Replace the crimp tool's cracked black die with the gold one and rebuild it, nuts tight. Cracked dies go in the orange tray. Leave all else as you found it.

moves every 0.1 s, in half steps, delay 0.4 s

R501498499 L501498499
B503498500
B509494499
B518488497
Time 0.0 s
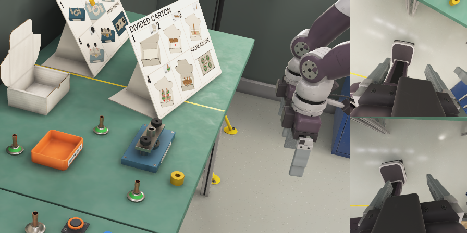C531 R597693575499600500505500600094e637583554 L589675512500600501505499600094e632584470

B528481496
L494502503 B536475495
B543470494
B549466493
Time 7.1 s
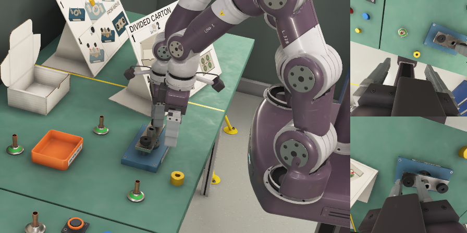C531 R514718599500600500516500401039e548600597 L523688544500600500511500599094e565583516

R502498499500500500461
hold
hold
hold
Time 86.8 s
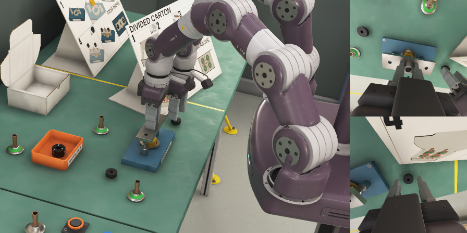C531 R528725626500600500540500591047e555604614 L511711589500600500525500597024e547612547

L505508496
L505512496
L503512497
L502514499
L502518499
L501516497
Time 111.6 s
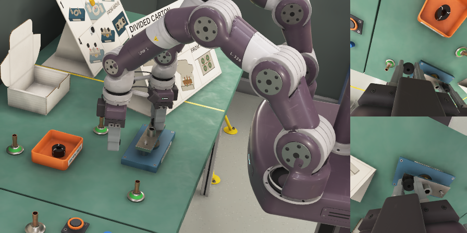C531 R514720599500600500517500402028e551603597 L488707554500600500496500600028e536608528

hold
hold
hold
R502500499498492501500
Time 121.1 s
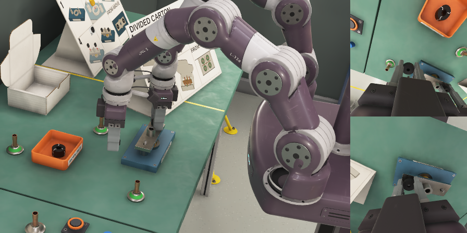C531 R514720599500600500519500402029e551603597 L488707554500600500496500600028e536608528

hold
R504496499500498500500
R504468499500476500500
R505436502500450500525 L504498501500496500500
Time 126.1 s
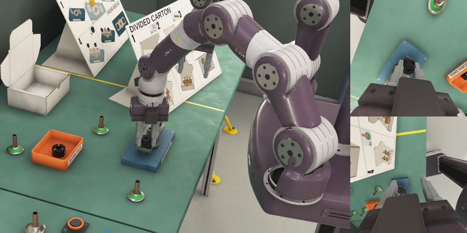C531 R536688624500600500598500481064e582584602 L508718576500600500400500499028e544612542

L504500501501606497500
L504500501499608498500
L504500501499608498500
L506500498499608498500
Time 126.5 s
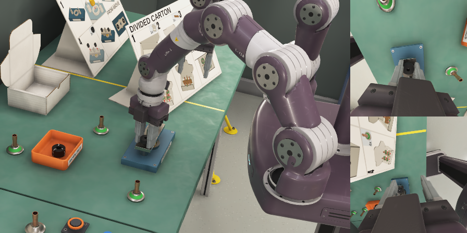C531 R536688624500600500598500481064e582584602 L507718576499600500429500570028e544612542

L506500498499606498500
L506500498499606498500
L506500498497608499500
L505500496497608499500
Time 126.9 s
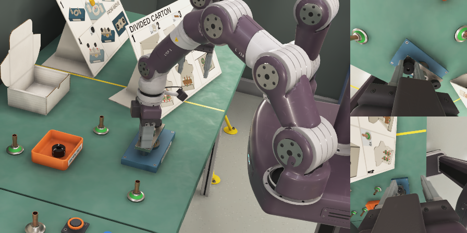C531 R536688625500600500598500481064e582584602 L507718576499600500499500600028e544612542

L505500496497608499500
L505500496497606499500
L505500496497606499500
L504500494499608498500
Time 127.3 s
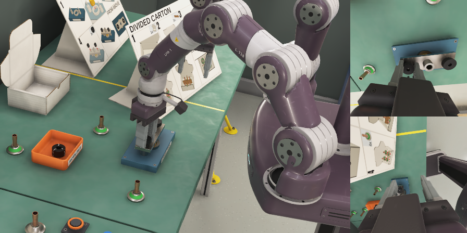C531 R536688625500600500598500481064e582584602 L508718576499600500569500572028e544613542

L504500494499608498500
L502500495499608498500
L502500495499606498500
L502500495499606498500
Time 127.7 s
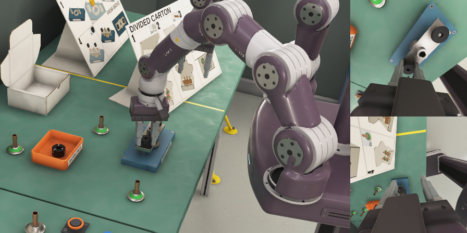C531 R536688625500600500598500481064e582584602 L508718576500600500600500503028e544613542

L502500495499608498500
L501500496497608499500
L501500496497606499500
L501500496499606498500
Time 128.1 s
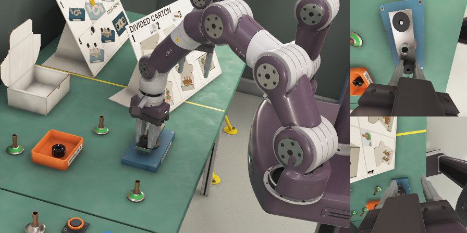C531 R536688625500600500598500481064e582584602 L508718576500600500573500432028e544613542

L501500496499608498500
L501500496500600500500
L499500498500564500500
hold
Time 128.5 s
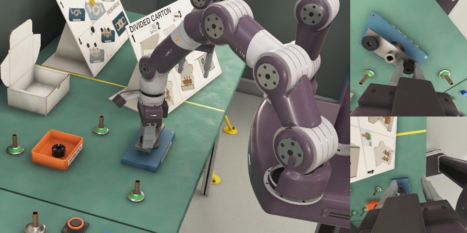C531 R536688625500600500598500481064e582584602 L508718576500600500504500400028e544613542

hold
hold
L499500498500500500511
hold
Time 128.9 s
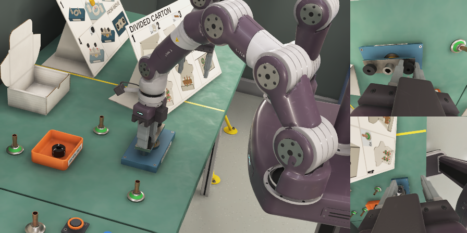C531 R536688625500600500598500481064e582584602 L508718576500600500449500414028e544613542

hold
hold
L504498499501474502500
L504498499501430502500
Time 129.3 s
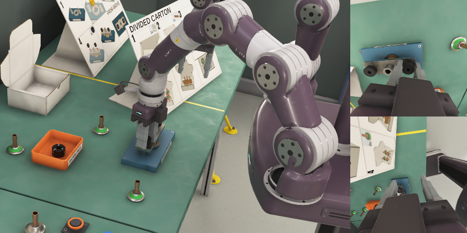C531 R536688625500600500598500481064e582584602 L508719576500600500448500414039e544613542

L501498497500400500500
L501498497500388500500
L501498497498388501500
L502498499498388501500
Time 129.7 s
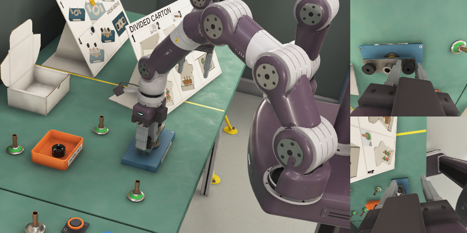C531 R536688625500600500598500481064e582584602 L508719576500600500469500405039e544613542

L502498499501388502500
L501498497501386502500
L501498497500386500500
L501498497500388500500
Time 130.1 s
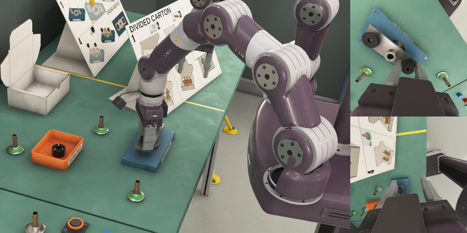C531 R536688625500600500598500481064e582584602 L508718576500600500549499413039e544613542

L501498497499388503500
L503498497499388503500
L504498499500388500500
L502498499502386499500
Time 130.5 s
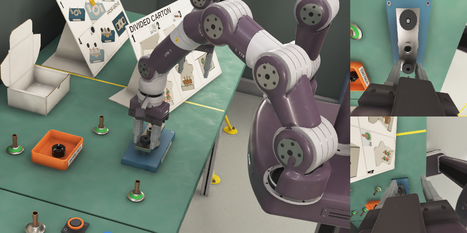C531 R536688625500600500598500481064e582584602 L508718576500600500597500477039e544613542

L501498497501386502500
L501498497501388502500
L501498497500388500500
L501498497500388500500
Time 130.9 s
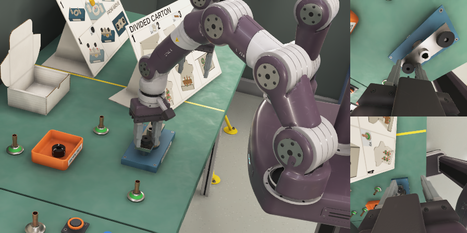C531 R536688625500600500598500481064e582584602 L508718576500600500582500557039e544613542

L502498499501388502500
L502498499501388502500
L501498497500388500500
L501498497500388500500
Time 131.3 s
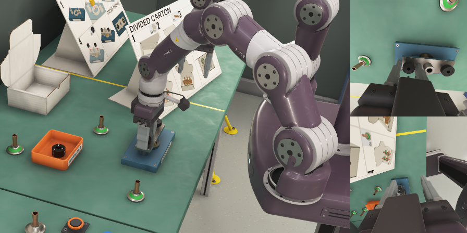C531 R536688625500600500598500481064e582584602 L508718576500600500514500599039e544613542

L501498497501412502500
L504498499501456502500
L504498499500488500500
hold
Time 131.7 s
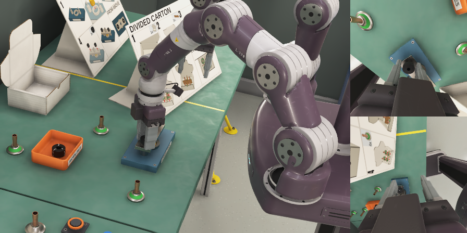C531 R536688625500600500598500481064e582584602 L508718576500600500436501577039e544613542

L501498497500500500461
hold
hold
hold
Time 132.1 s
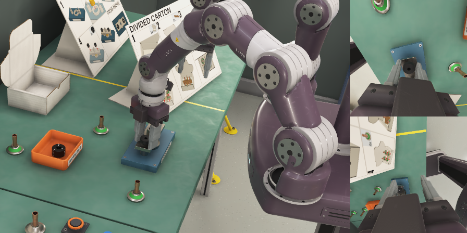C531 R536688625500600500598500481064e582584602 L508718576500600500422500563039e544613542

L503500497500526500500
L503500497500570500500
L503500497500602500500
L503500497499612498500
L503500497499614498500
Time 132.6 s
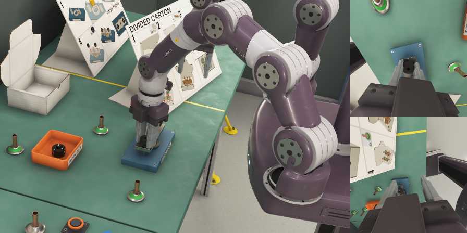C531 R536688625500600500598500481064e582584602 L508718576500600500423500564028e544613542

L503500497499612498500
L503500497499612498500
L503500497499612498500
L503500497499612498500
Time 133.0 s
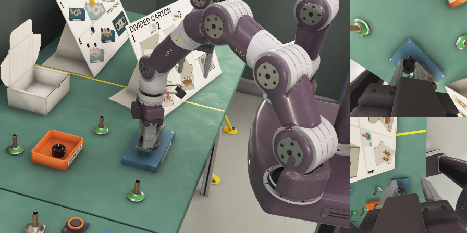C531 R536688625500600500598500481064e582584602 L508718576500600500486500599028e544613542

L503500497499614498500
L503500497499614498500
L503500497499612498500
L503500497499612498500
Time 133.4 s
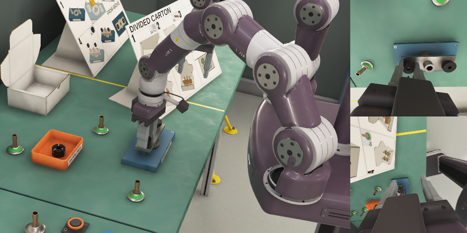C531 R536688625500600500598500481064e582584602 L508718576500600500563500578028e544613542

L503500497499614498500
L503500497499614498500
L503500497499612496500
L503500497499612496500
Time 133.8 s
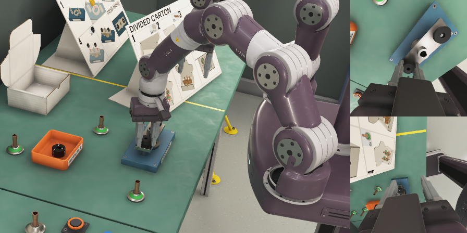C531 R536688625500600500598500481064e582584602 L508718576499600500600501506028e544613542

L503500497499612498500
L503500497499612498500
L503500497499612498500
L503500497499614498500
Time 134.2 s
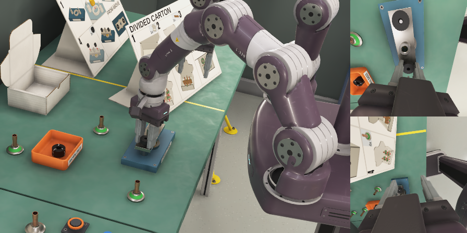C531 R536688625500600500598500481064e582584602 L508718576500600500571500430028e544613542

L503500497500614500500
L503500497500588500500
L503500497500544500500
hold
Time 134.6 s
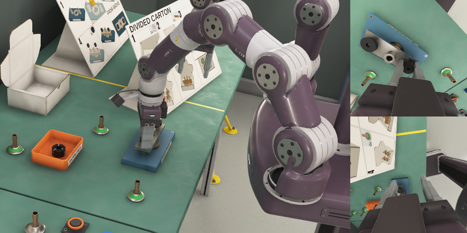C531 R536688625500600500598500481064e582584602 L508718576500600500497500400028e544613542

hold
L503500497500498500511
hold
hold
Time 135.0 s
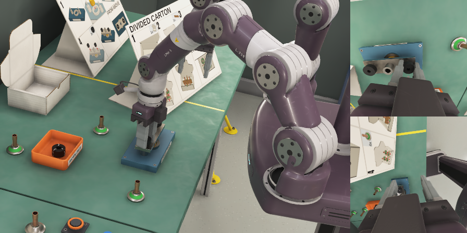C531 R536688625500600500598500481064e582584602 L508718576500600500448500414028e544613542

L501496497500500500500
L502498499500492500500
L502498499500454500500
L502498499500412500500
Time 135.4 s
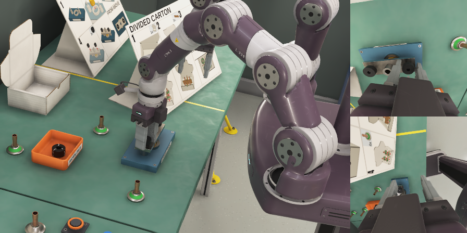C531 R536688625500600500598500481064e582584602 L508719576500600500449500414039e544613542

L499498498501392502500
L501498497499388503500
L501498497500386500500
L502498499500386500500
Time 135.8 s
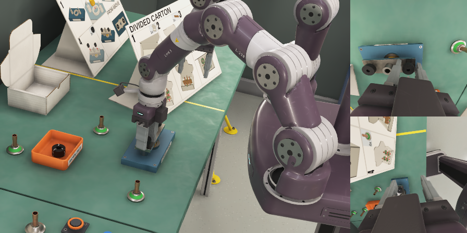C531 R536688625500600500598500481064e582584602 L508719576500600500469500405039e544613542

L501498497501388502500
L501498497499388503500
L501498497500388500500
L502498499500388500500
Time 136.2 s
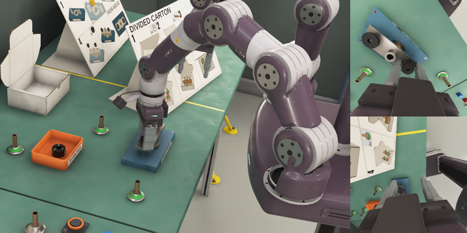C531 R536688625500600500598500481064e582584602 L508718576500600500549500413039e544613542

L501498497500386500500
L501498497501386502500
L501498497501388502500
L502498499500388500500
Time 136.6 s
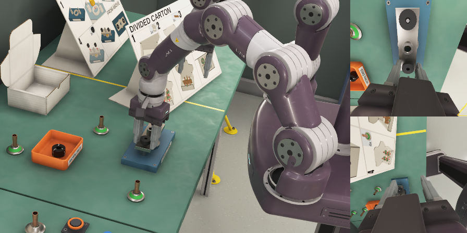C531 R536688625500600500598500481064e582584602 L508718576500600500597500477039e544613542

L502498499500388500500
L501500497500388500500
L503500497501388502500
L503498497501386502500
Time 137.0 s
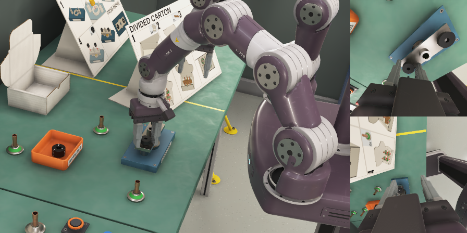C531 R536688625500600500598500481064e582584602 L508718576500600500582500557039e544613542

L502496499500386500500
L502498499500388500500
L501500497501388502500
L501498497501396502500
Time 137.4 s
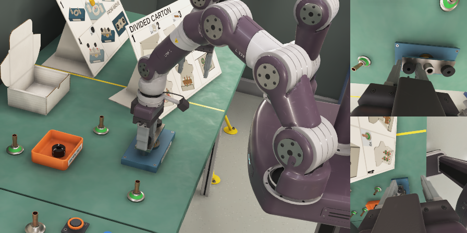C531 R536688625500600500598500481064e582584602 L508719576500600500514500599039e544613542

L501498497500434500500
L502498499500474500500
hold
L502498499500502500461
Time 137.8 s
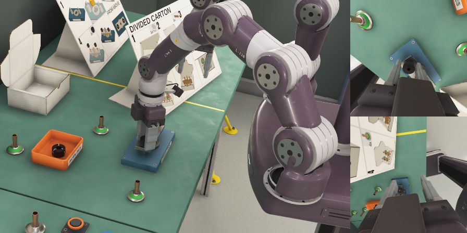C531 R536688625500600500598500481064e582584602 L508719576500600500437500577039e544613542

L501498497500502500500
hold
hold
L503498497500508500500
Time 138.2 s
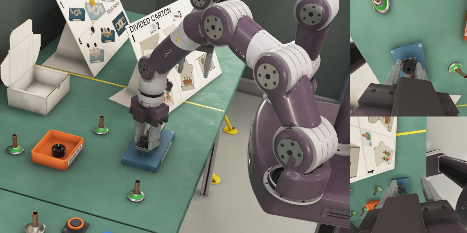C531 R536688625500600500598500481064e582584602 L508719576500600500422500563039e544613542

L503498497500546500500
L503498497500588500500
L503498497500608500500
L503498497499614498500
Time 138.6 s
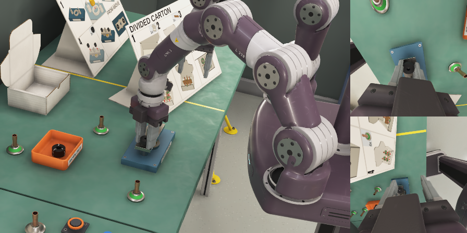C531 R536688625500600500598500481064e582584602 L508719576500600500423500564029e544613542

L503498497499614498500
L503498497499612498500
L503498497499612498500
L503498497499614498500
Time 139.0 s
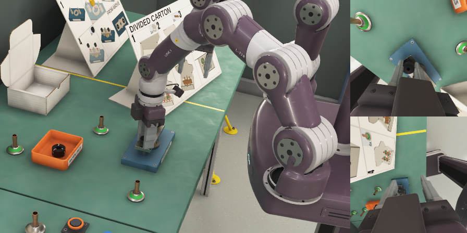C531 R536688625500600500598500481064e582584602 L508719576500600500475500597029e544613542

L503498497499614498500
L503498497499612498500
L503498497499612498500
L503498497499612498500
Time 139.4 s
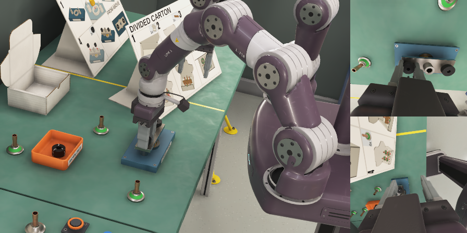C531 R536688625500600500598500481064e582584602 L508719576500600500555500584029e544613542

L503498497499614498500
L503498497499614498500
L503498497499612498500
L503498497499612498500
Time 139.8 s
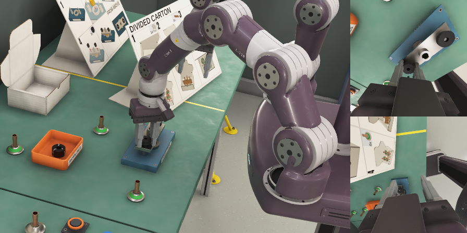C531 R536688625500600500598500481064e582584602 L508719576499600500599501516029e544613542

L503498497499612498500
L503498497499612498500
L503498497497614499500
L503498497497614499500
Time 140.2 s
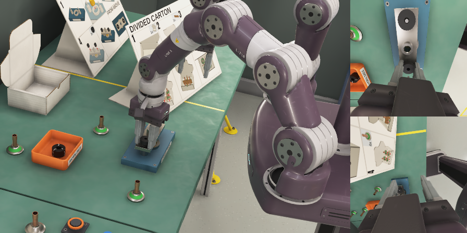C531 R536688625500600500598500481064e582584602 L508719576499600500578501438029e544613542

L503498497497612499500
L503498497497604499500
L503498497499566498500
L503498497499526498500
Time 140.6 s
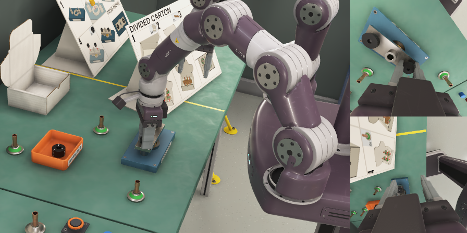C531 R536688625500600500598500481064e582584602 L508719576499600500507500400029e544613542

hold
hold
L503498497500498500510
hold
